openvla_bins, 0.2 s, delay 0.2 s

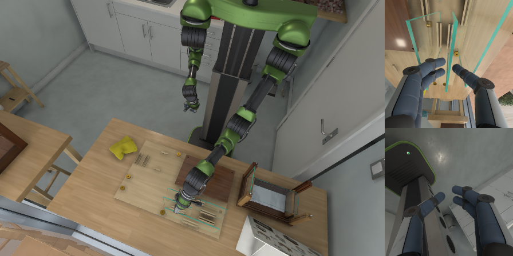R -21 -144 1469, -23 16 96, -70 -71 -5, 13, tips 0 -16 146, 12 14 147, -12 15 146. L -72 367 984, -30 45 84, -33 78 -54, 13, tips 0 15 146, 12 -15 146, -12 -14 146. Base. Camera 2038, 6 -55 -83

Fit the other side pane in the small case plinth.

128 128 128 128 128 128 27 128 128 128 128 128 128 128 128 128 128 128 128 128 128 128 0 128 125 128 128 131 128 128 131 128 128 128 128
